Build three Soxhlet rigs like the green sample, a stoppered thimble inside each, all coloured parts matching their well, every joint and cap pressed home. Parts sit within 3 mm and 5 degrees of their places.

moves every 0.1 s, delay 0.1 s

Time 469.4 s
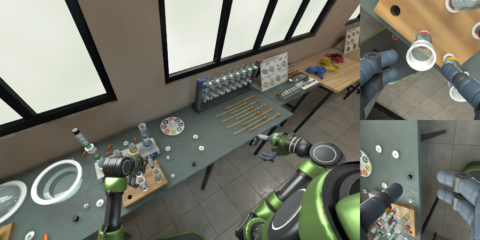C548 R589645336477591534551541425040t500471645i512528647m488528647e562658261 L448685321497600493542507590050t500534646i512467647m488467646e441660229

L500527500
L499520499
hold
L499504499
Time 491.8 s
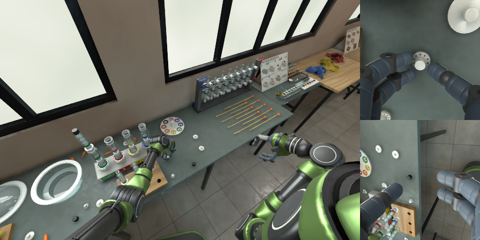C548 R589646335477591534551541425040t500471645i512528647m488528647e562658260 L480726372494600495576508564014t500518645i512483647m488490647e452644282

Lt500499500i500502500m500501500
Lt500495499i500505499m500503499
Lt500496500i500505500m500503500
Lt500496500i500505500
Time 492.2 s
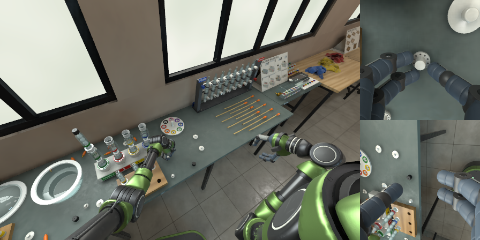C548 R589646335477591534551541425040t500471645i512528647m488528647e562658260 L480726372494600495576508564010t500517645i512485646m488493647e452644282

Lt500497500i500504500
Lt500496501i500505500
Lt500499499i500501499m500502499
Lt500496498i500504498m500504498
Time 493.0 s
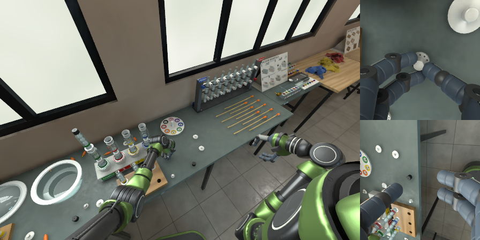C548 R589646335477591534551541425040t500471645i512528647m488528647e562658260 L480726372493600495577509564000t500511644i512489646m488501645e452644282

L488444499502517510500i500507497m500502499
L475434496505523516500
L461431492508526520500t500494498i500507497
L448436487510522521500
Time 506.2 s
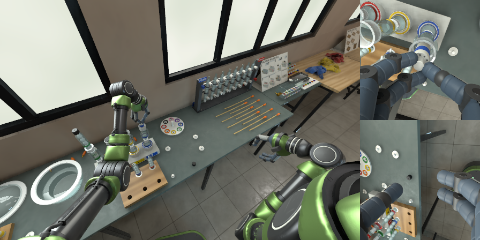C548 R589646335477591534551541425040t500471645i512528647m488528647e562658260 L446653387489599494576512564000t500511644i512489646m488502644e440629300

L500514498
hold
L499502499
Li500509496
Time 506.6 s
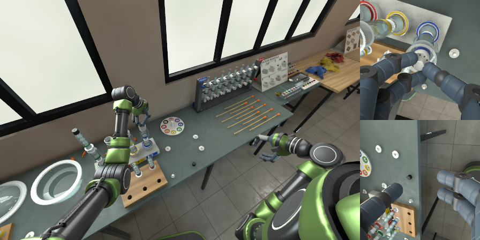C548 R589646335477591534551541425040t500471645i512528647m488528647e562658260 L446658387489599494576512564000t500511644i512489646m488502644e440631298

hold
hold
hold
Lt500503500i500497500
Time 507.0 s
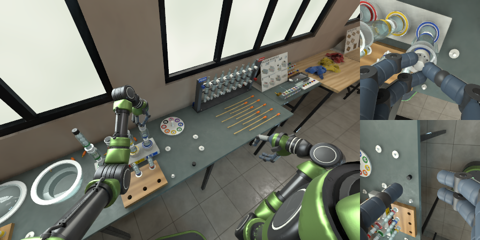C548 R589646335477591534551541425040t500471645i512528647m488528647e562658260 L446659387489599494576512564000t500511644i512489646m488502644e440631298

Lt500503499
Lt500503499
Lt500504500i500497500
Li500497500
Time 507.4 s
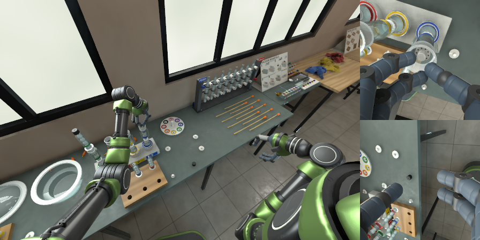C548 R589646335477591534551541425040t500471645i512528647m488528647e562658260 L446658387489599494576512564003t500515644i512487646m488503644e440631298

Lt500503501
Lt500502501
hold
Lt500501501
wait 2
L500488498501501500500t500501500i500498500m500478503
L501478496501503501500
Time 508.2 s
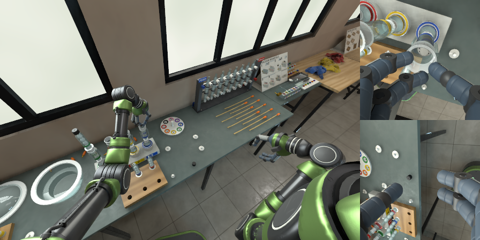C548 R589646335477591534551541425040t500471645i512528647m488528647e562658260 L446658387489599494576512564008t500519645i512484646m488504644e440631298

L507473490501509502500
L515478482500516504500
L526494471499525505500
L534512462497531506500
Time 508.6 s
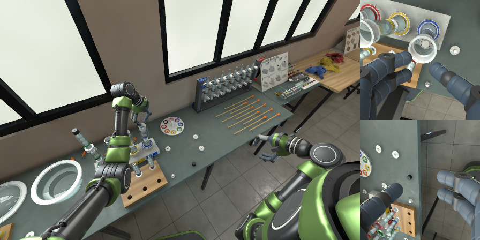C548 R589646335477591534551541425040t500471645i512528647m488528647e562658260 L448652385487599496580513558020t500520645i512482646m488483646e441631299

L540531456495535504500
L541544454494536502500
L541553453494536500500
L540558454495535498500
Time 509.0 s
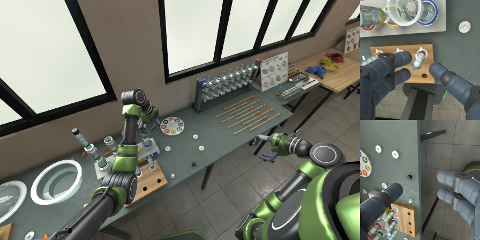C548 R589646335477591534551541425040t500471645i512528647m488528647e562658260 L459659373481598498594519526021t500520645i512482646m488482647e446637292

L538560455495534497500
L537561456495533496500
L536562456496532495500
L536563456496531494500
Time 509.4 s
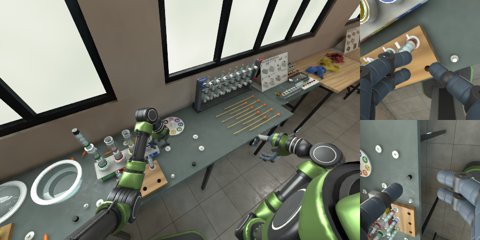C548 R589646335477591534551541425040t500471645i512528647m488528647e562658260 L471677359482598500598518488021t500520645i512482646m488482647e450645280

L534564457497530494500
L531564459498528494500
L525562465500523494500
L519558473502517495500
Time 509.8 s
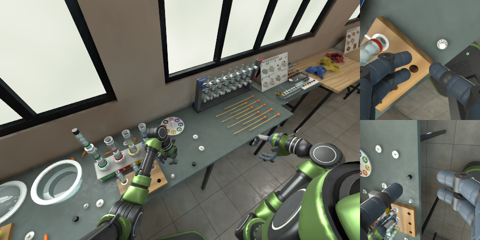C548 R589646335477591534551541425040t500471645i512528647m488528647e562658260 L482698346488599501589512456021t500520645i512482646m488482647e451651270

L511547483503510496500
L505536491
L501522496
hold
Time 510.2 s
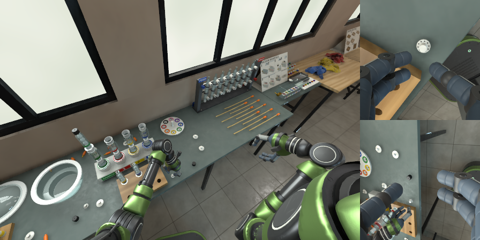C548 R589646336477591534551541425040t500471645i512528647m488528647e561658260 L487714339492600505582509443021t500520645i512482646m488482647e451653264

hold
hold
hold
L500509499
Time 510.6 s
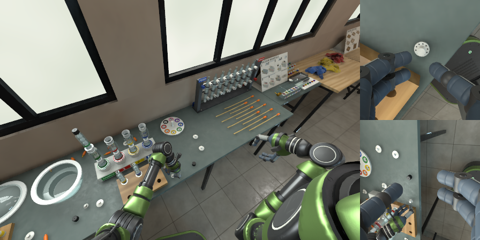C548 R589646336477591534551541425040t500471645i512528647m488528647e561658260 L488717339493600505582509443021t500520645i512482646m488482647e451653264

L500518500
L500525500
L500524500
L500517499
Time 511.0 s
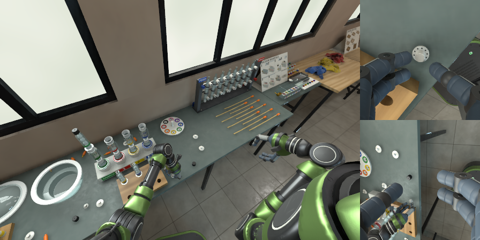C548 R589646336477591534551541425040t500471645i512528647m488528647e562658260 L488723339493600505582509443021t500520645i512482646m488482647e452653265

L499509498501500500500
hold
hold
L499500499
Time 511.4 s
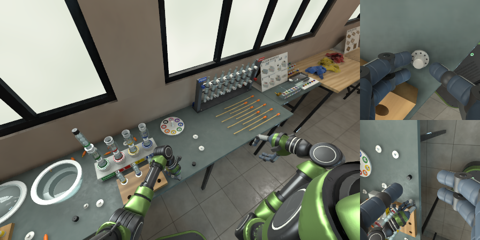C548 R589646335477591534551541425040t500471645i512528647m488528647e561658260 L488726339493600505582509443021t500520645i512482646m488482647e452653265

hold
Lt500495500i500504500m500505500
hold
Lm500505500
L500499499t500495500i500504500m500505500
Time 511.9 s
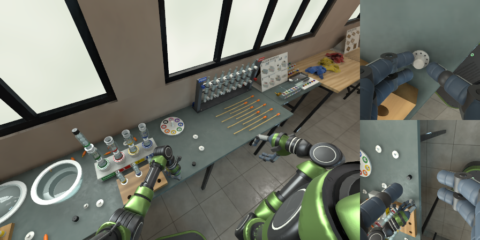C548 R589646335477591534551541425040t500471645i512528647m488528647e561658260 L488726339493600506582509443013t500516645i512485646m488486647e452653265

Lt500495500i500504500m500505500
Lt500495500i500504500m500505500
Lt500501500i500499500m500505500
Lt500501500m500505500
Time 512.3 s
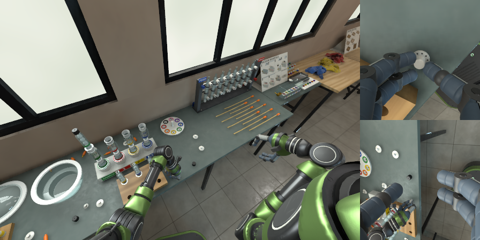C548 R589646336477591534551541425040t500471645i512528647m488528647e562658260 L488726339493600506582509443006t500512646i512487647m488491647e452653265

Lt500497499i500502499m500501499
Lt500493498i500505499m500502499
Lt500490497i500508498m500504498
Lt500492496i500509497m500504498
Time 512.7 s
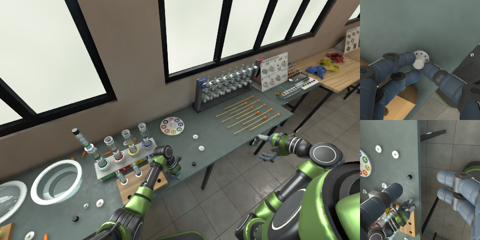C548 R589646336477591534551541425040t500471645i512528647m488528647e562658260 L488726339493600506582509443003t500510645i512486647m488494646e452653265

L499493499t500493497i500510497
L498482499499500499500t500494498
L491471496499499498500t500497500i500507498m500498501
L479463490498497497500t500498499
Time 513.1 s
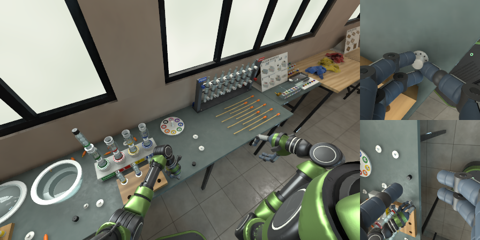C548 R589646335477591534551541425040t500471645i512528647m488528647e561658260 L488723339493600505582508443001t500510645i512487647m488497644e452653265

L463465481498494496500t500497499i500506498
L446470472498489497500t500496498
L434480465498485498500t500495498i500507498m500501500
L427488460498481499500t500494497i500508497m500501499
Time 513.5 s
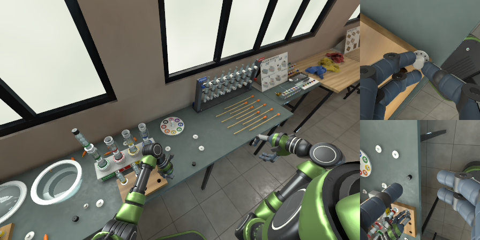C548 R589646335477591534551541425040t500471645i512528647m488528647e561658260 L476713334497600503586504449002t500510645i512487647m488496645e447656258

L425494458498479501500t500493497m500502499
L425497457498477502500i500509496m500502499
L426499457498475503500t500493497i500510496
L426501457498472504500
